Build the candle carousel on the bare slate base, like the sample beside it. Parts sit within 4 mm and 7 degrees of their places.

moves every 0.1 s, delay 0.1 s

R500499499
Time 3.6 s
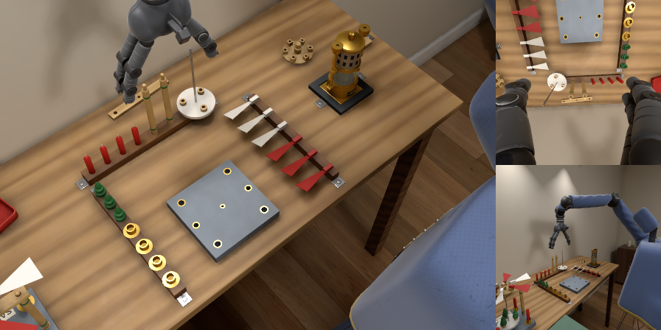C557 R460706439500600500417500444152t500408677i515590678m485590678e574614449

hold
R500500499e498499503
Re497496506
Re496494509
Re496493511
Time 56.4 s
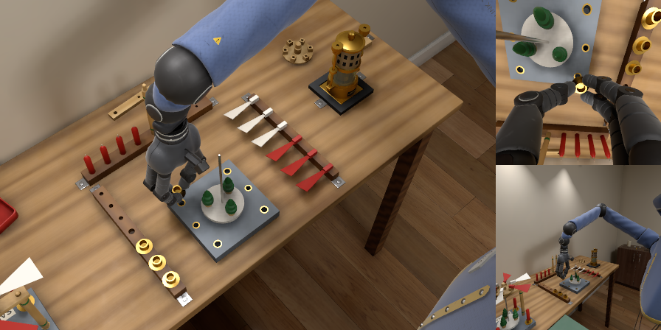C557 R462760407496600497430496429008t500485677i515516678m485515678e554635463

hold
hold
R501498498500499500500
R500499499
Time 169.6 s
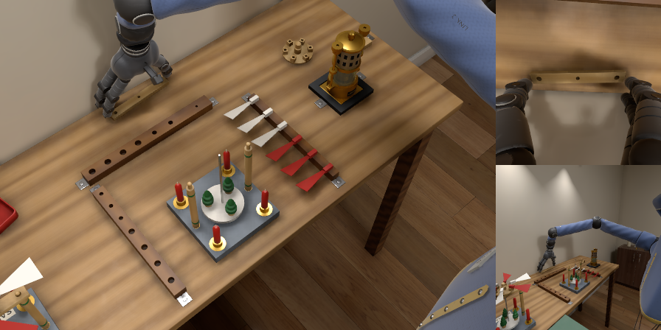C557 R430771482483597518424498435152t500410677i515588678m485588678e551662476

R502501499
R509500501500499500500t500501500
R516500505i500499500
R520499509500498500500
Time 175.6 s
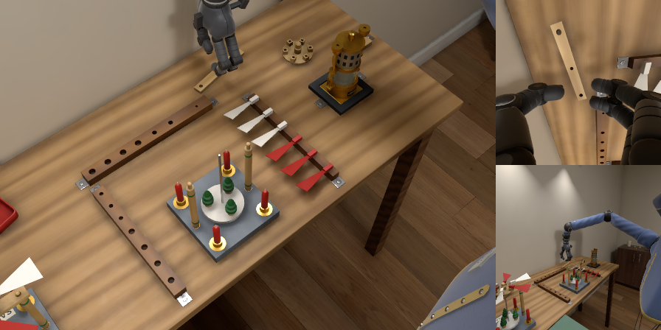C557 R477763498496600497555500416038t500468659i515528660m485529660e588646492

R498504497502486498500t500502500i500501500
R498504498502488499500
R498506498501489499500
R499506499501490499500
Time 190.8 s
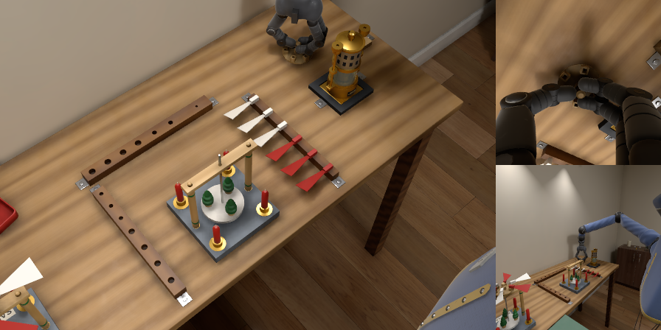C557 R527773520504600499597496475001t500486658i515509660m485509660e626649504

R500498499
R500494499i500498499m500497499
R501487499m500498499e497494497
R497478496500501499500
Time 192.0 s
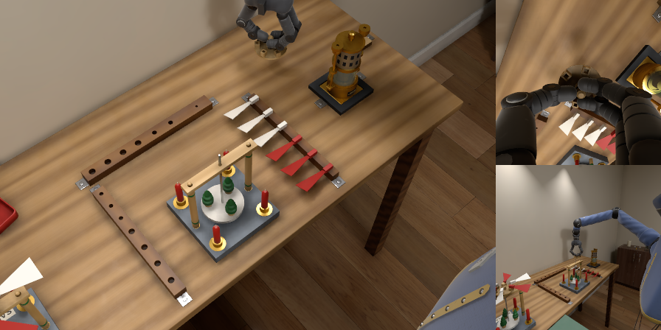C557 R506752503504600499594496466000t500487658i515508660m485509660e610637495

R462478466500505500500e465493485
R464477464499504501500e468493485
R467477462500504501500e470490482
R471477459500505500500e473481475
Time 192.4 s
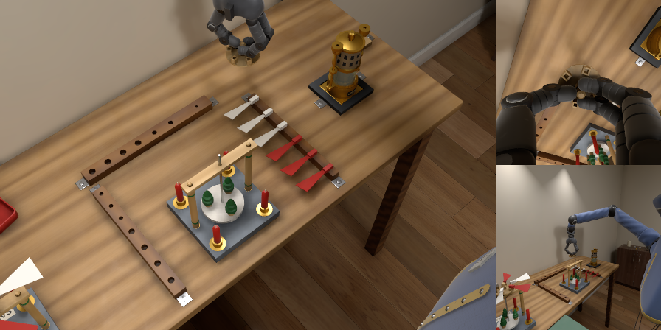C557 R491743489504600498591496460000t500487658i515508660m485509660e595633488

R475477456500505500500e475479475
R480477453500505500500e481486481
R485477452500505500500e485491486
R490479451499505500500e489485481
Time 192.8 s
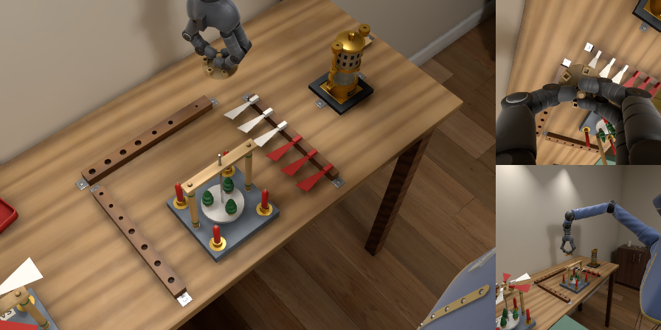C557 R479734470504600499588496453000t500487658i515508660m485509660e585624478

R494479449499505500500e493478477
R499479448500505500500i500498499e496482482
R503479448500505500500m500498499e498488489
R506481448499504500500t500503499e499492492
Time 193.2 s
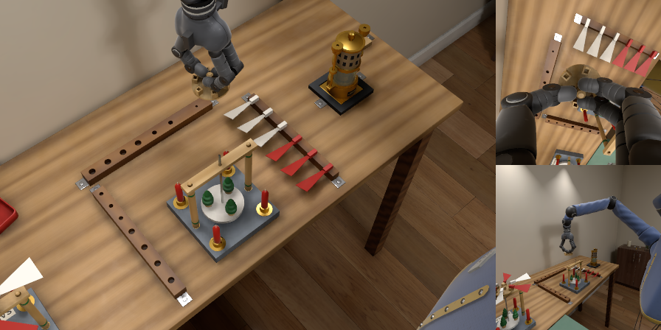C557 R477725449503600498584496446000t500487658i515508660m485509660e582616469

R507482449499504500500m500497499e498493492
R508481448499505500500i500498499e499485484
R508480447499505500500e501478477
R508482448499504500500e498483481
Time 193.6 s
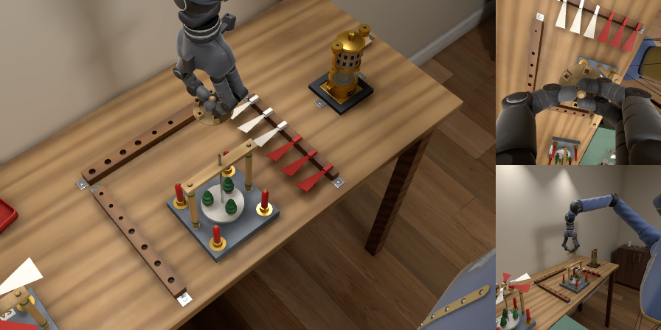C557 R480718427503600498580497441000t500487659i515508660m485509660e582610463

R508485449499504500500e494492487
R506497460499504500500
R503514477499503499500
R501519491499502499500
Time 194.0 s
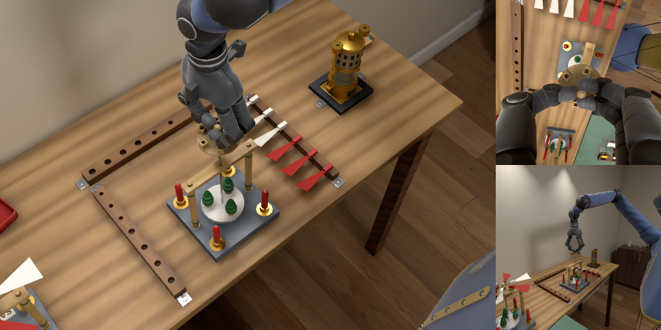C557 R483713407502600498576497436000t500487659i515508660m485508660e581605456

R500511498t500502499
hold
hold
hold
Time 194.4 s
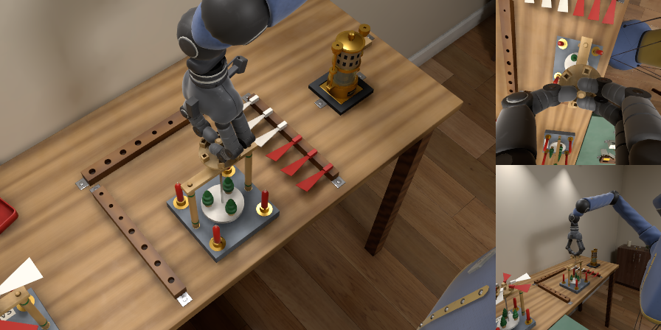C557 R483718405503600497575496434000t500487659i515508660m485508660e579608458

R499499498502496502500
R499499498503493504500
R500499498502495504500
hold
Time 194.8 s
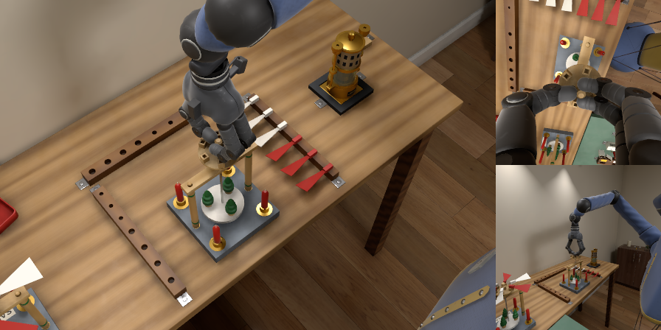C557 R483718405500600499579499438000t500487659i515508660m485508660e579607458

R500501499
R499503499
R500505498
R501506498
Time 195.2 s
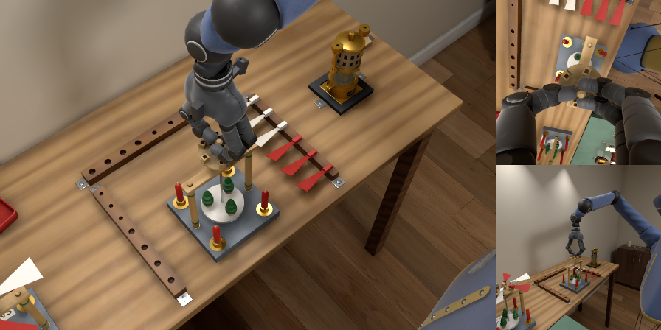C557 R483719405498600499580501439000t500487659i515508660m485508660e580607458

R501506499
R500507499
R500507498e496502499
R500507498e496502499
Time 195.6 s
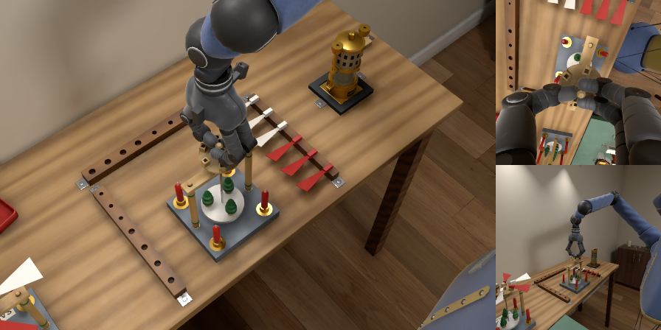C557 R483722405498600499579501439000t500487659i515508660m485508660e579609460

Re498502501
hold
R501499499
hold
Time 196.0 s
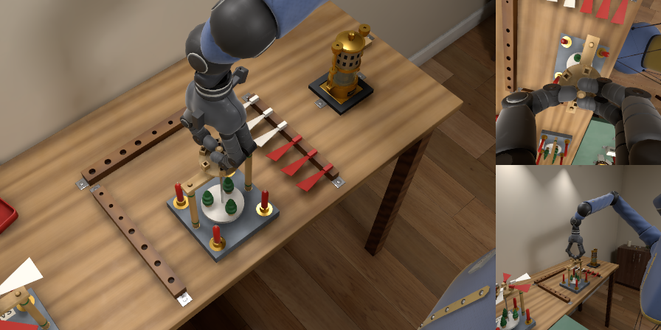C557 R483724405498600500580501439000t500487659i515508660m485508660e578609459

hold
hold
Rt500501499i500500499m500500499
Rt500496500i500506500m500506500
Rt500490501i500513500m500512500
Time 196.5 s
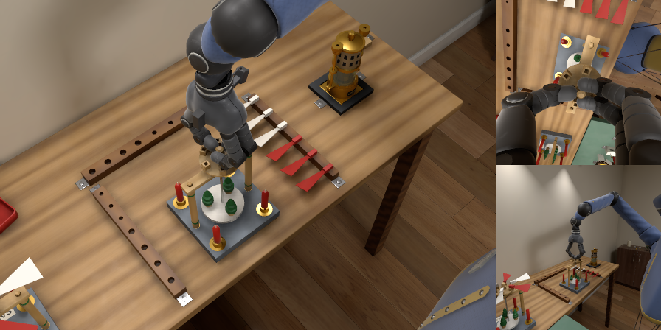C557 R483724405498600499579501439000t500487659i515508659m485509660e578609459

Rt500489500i500513500m500513500
Ri500513500m500513500
Ri500510500m500509500
Ri500507501m500507501
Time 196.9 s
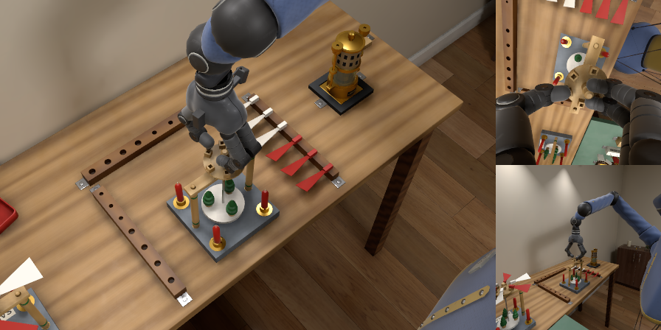C557 R483724405498600499579501439024t500476659i515522659m485523660e578609459

Rt500499500m500503500
R500492498i500499500m500499500
R500480498i500497500m500497500
R502475508501501499500
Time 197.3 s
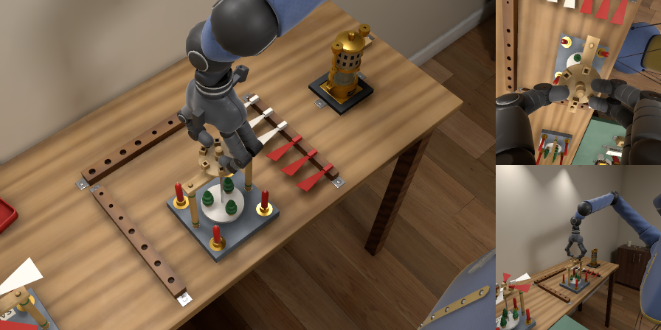C557 R483722405498600499579501439029t500475658i515527660m485526660e579608459

R507480525500502498500m500498500
R510493539499503498500i500499500
R512505547499504499500
R512514548500504498500e517510520
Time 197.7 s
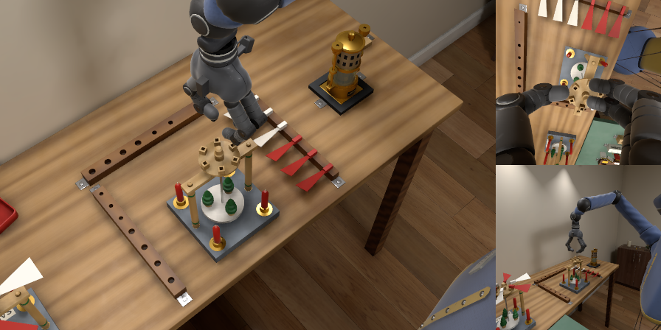C557 R486716418500600499577499437027t500475658i515524660m485524660e585606461

R512517546500503498500e514510518
R511520543500503498500e512513519
R512523543500503499500e511516521
R511527542500504499500e509519520
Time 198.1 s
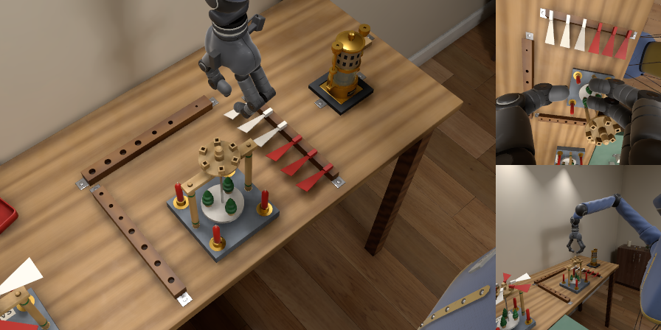C557 R491725438503600497574496433027t500475658i515524660m485524660e592611470

R511530540500504499500
R510533536500503498500
R509535534501503498500
R509537532501503499500
